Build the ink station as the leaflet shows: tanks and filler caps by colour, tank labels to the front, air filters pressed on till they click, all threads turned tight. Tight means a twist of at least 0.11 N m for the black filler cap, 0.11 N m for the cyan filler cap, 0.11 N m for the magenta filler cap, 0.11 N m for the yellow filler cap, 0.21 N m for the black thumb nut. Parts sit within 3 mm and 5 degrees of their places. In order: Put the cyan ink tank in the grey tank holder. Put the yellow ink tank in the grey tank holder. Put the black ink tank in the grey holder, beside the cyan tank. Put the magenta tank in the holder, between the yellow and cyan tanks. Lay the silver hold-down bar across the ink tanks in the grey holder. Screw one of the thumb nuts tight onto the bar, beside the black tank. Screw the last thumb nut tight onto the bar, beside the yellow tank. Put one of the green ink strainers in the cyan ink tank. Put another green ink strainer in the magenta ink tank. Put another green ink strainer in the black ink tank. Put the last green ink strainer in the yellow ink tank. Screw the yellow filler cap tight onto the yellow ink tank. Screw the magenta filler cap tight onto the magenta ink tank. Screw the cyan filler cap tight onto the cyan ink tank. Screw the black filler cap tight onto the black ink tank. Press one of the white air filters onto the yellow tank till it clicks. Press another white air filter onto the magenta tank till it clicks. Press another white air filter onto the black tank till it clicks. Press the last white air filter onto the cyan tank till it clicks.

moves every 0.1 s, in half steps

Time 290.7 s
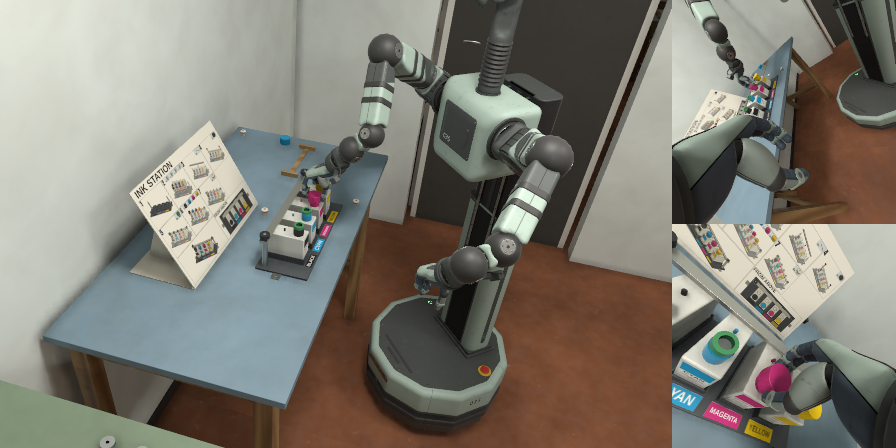C536 R496725598499600499415500552033t512517605i520562605m505562605r491536547e538626622 L565711480501600500543500410038t513486605i520435605m505435605r492466556e615631505

Rt500499500
R501498504501488502500t500499500i500501500m500501500
R501498504501464502500t500499500i500502500m500502500
R499500504500438500500t500494500i500506500m500506500r500500501
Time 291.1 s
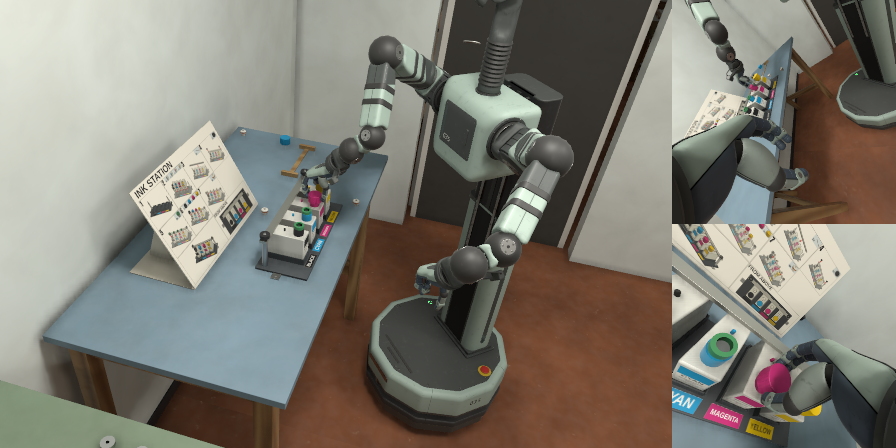C536 R496725598499600499412499547036t512515605i520564605m506563605r491536547e539625622 L566710480501600500543500410038t513486605i520435605m505435605r492466556e615631505

R499500504499412498500t501493500i500506500m500507500r500499504
R501498504499398498500t501495500m500505500r500498505
R501498504498398501500r500498506
R501498504498402501500
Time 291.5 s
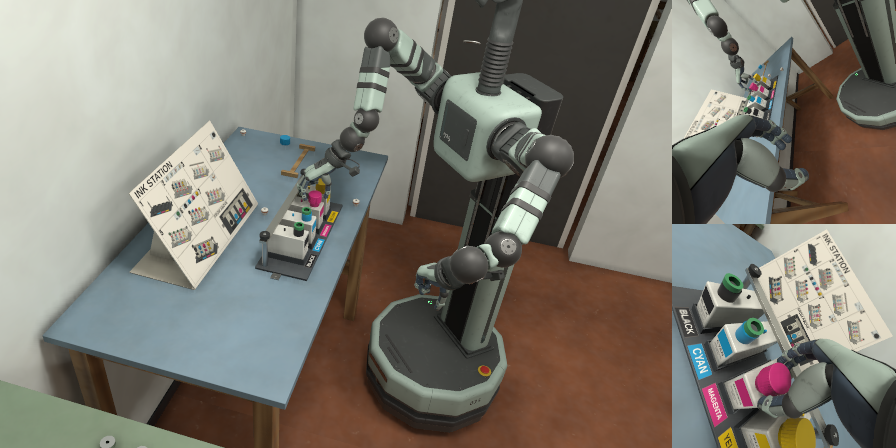C536 R496725598499600500403499477048t512509605i520569605m506570605r491534552e534618636 L566710480501600500543500410038t513486605i520435605m505435605r492466556e615631505

R501500502498406501500r500500503
R500498500498406501500
R501498502499402498500
R501498502499398498500r500500501
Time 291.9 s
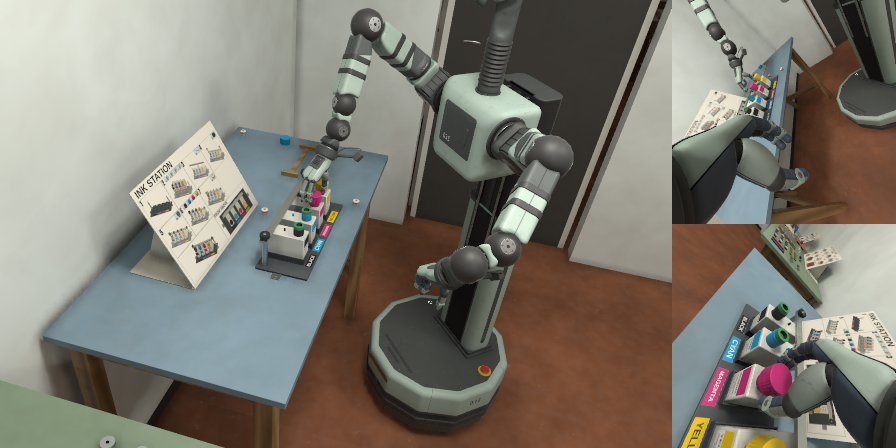C536 R496726598499600500442500418048t513509605i520570605m506570605r491534555e526619656 L566710480501600500543500410038t513486605i520435605m505435605r492466556e615632505

R501498502498396501500
R501500502498394501500
R501500502497394499500
R501498502499392498500t500502500i500498500m500498500
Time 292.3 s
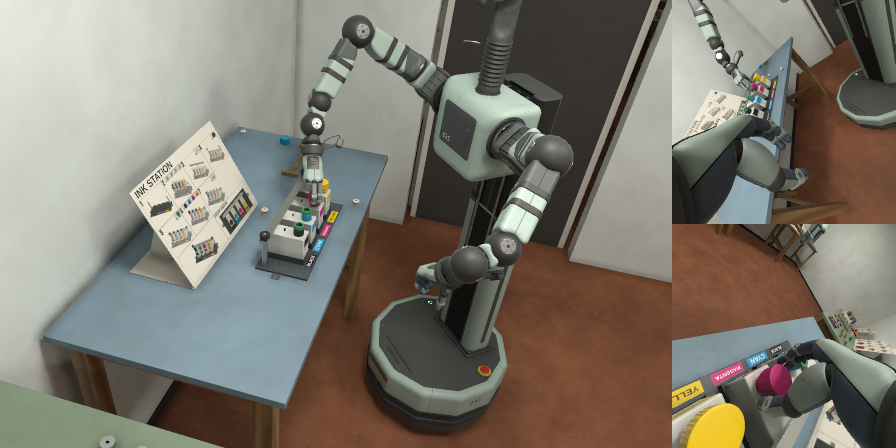C536 R496726598499600499518500402048t513509605i520570605m506570605r491534556e520627659 L566710480501600500543500410038t513486605i520435605m505435605r492466556e615632505

R499498504500394500500t500506500i500495500m500495500
R501500504500400500500t500505500
R501500504500418500500t500505500i500495500m500495500
R503498503500444500500t500504500i500494500m500495500
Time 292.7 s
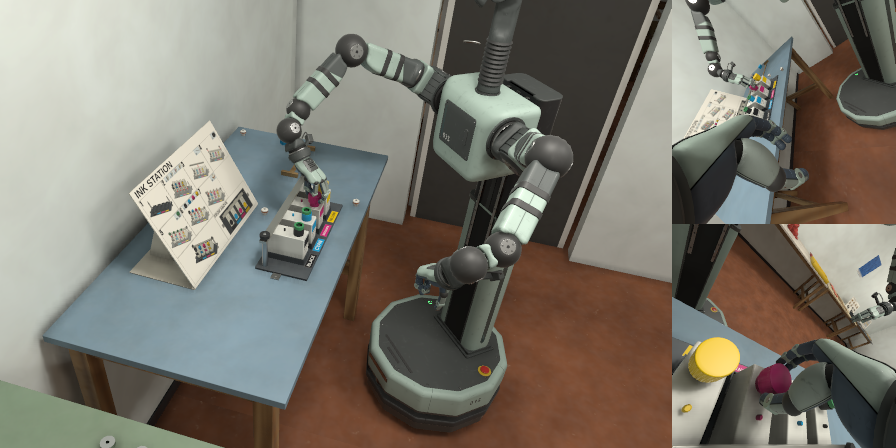C536 R495726598499600499580501440038t513514605i520565606m506565605r491534556e517637649 L566711480501600500543500410038t513486605i520435605m505435605r492466556e615632505

R503498503500472500500t500504500m500495500
Rt500504500
Rt500510498i499496499m500496499r500500499
R501500504t501520495i499491498m499492497r500500497
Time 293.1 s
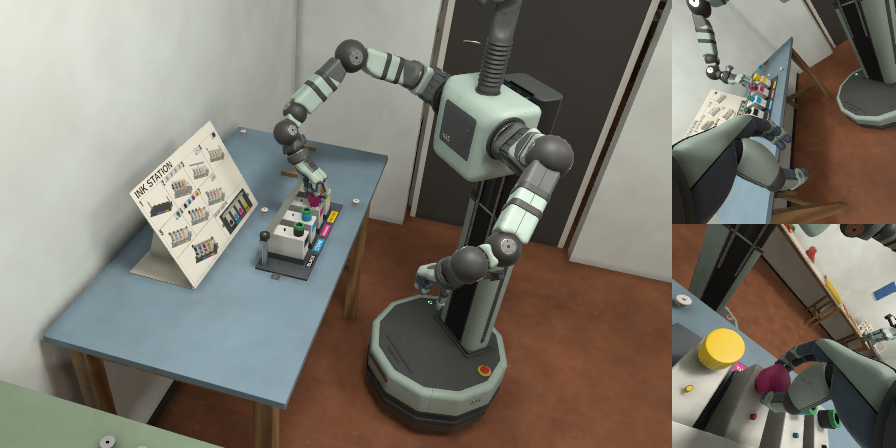C536 R496726598499600499587501450033t513516605i520561606m506561606r491534555e517639647 L566710480501600500543500410038t513486605i520435605m505435605r492466556e615631505

R501500504500506500500t502524493i498488497m499490496
R501500504500526500500t502521494i499489497
R503500503500550500500t502521494i498488497m500489496r500500498
R503500503500576500500t502520495m500489497r500500498
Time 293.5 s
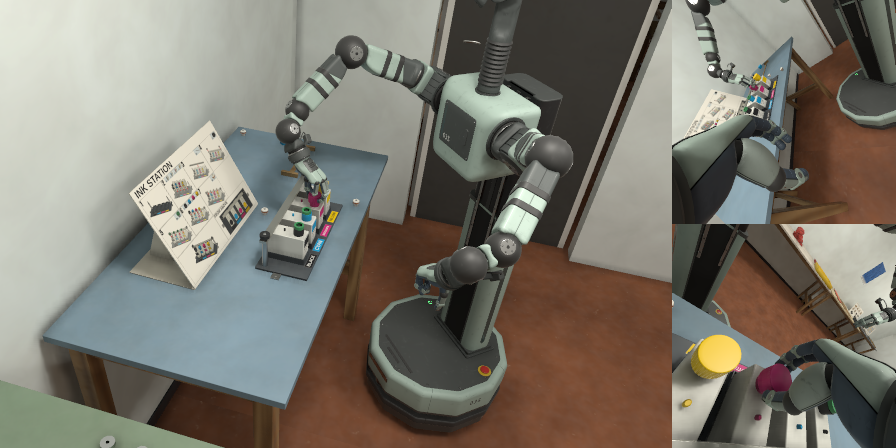C536 R496726598499600500575501434031t512518604i520561605m505561605r491534552e518636650 L566711480501600500543500410038t513486605i520435605m505435605r492466556e615631505

R501500504500596500500t502519496i499489498m500490498r500500498e509460554
R501500504500604500500t502518496i499490498m500491498r500500498
R501500504500606500500t502517496i499491498m500492498r500500498
R501500502500606500500t502514497i499493499m500493498r500501498
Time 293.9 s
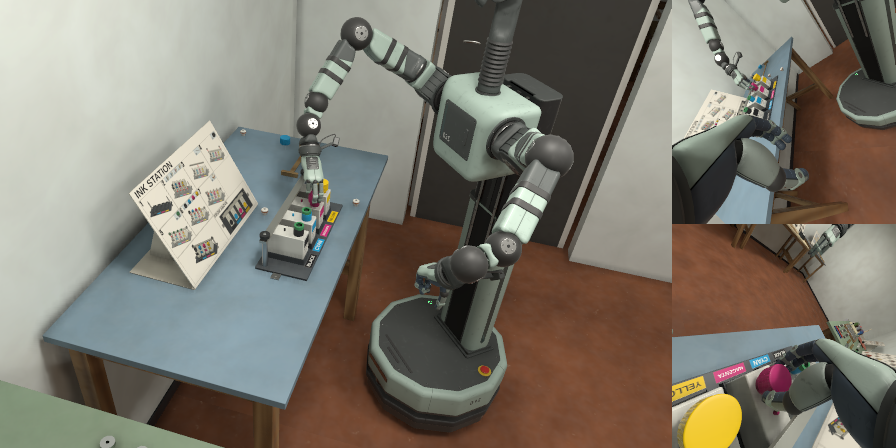C536 R496726599499600500508500400031t512517604i520560605m505561605r491534550e521626661 L566710480501600500543500410038t513486605i520435605m505435605r492466556e615632505

R501500502500604500500t502512498i499494499m500494499r500501498
R501500502500602500500t502510498m500495499r500501498
R501500502500600500500i499494499
R501502502500598500500t502509498i499495499r500501499
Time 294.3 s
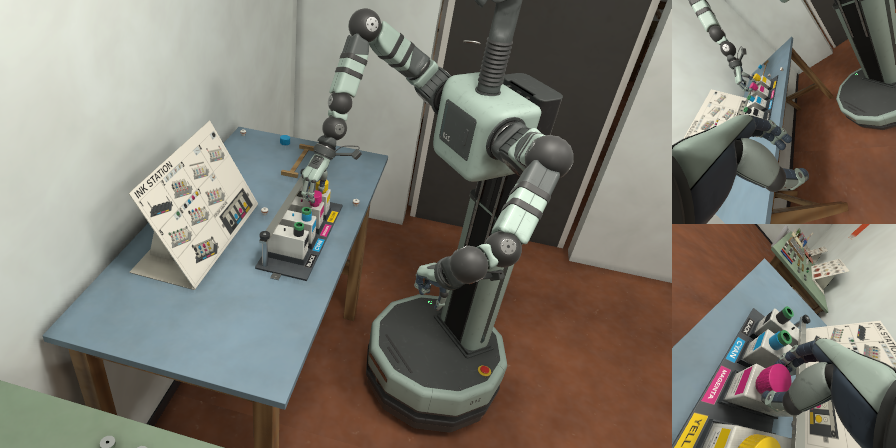C536 R496726599500600500442500418032t512517604i520561605m505561606r491535548e526619655 L566710480501600500543500410038t513486605i520435605m505435605r492466556e615632505

R503502501501594502500t502510498i499494499
R503500501501596502500t502512498m500494498
R501500502500598500500t502515497i499492498m500493498
R500502500500602500500e528532413
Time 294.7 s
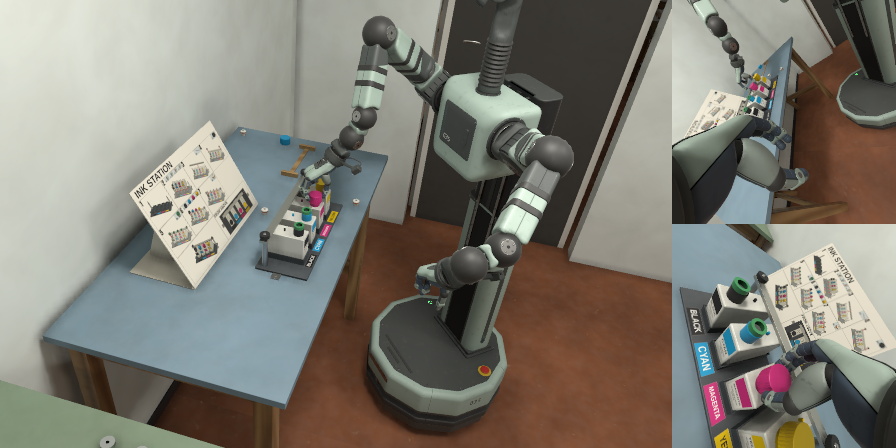C536 R496725598499600499401499486031t513517604i520561605m505561605r491536547e535619634 L566711480501600500543500410038t513486605i520435605m505435605r492466556e615632505

R501502502502606499500
R503500501502594499500t501507499i499497499m500497499
R503500501500572500500t500499500i500501500m500501500
R503500501500542500500
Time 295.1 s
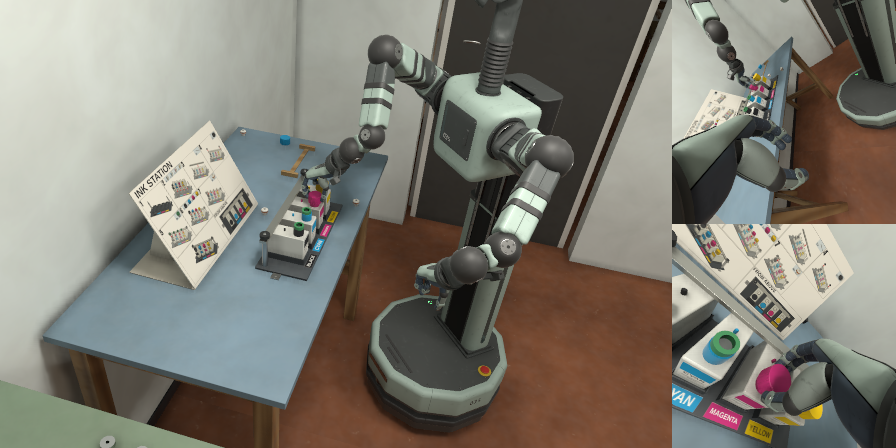C536 R496726598499600499415499552033t513516604i520561605m505561605r491536547e538627622 L566711480501600500543500410038t513486605i520435605m505435605r492466556e615631505

R503498503500516500500i500501500m500501500
R501498504500490500500t500499500i500501500m500501500
R501500504500464500500i500502500m500502500
R501500504500436500500t500495500i500506500m500505500r500500501
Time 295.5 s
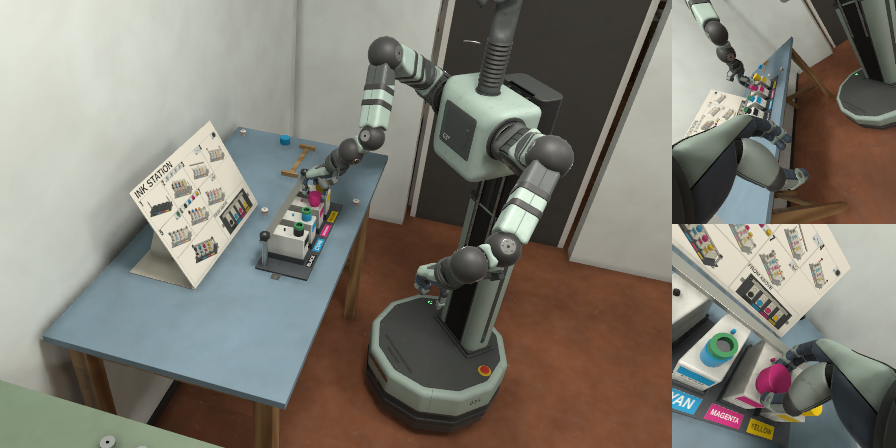C536 R496726598499600500412499548036t512514604i520563605m505563605r491536547e538626622 L566710480501600500543500410038t513486605i520435605m505435605r492466556e615631505

R501498502500410500500t500494500i500507500m500507500r500499504
R501498502497398499500r500498505
R501500504497398499500t500498500r500498506
R501500504498402501500
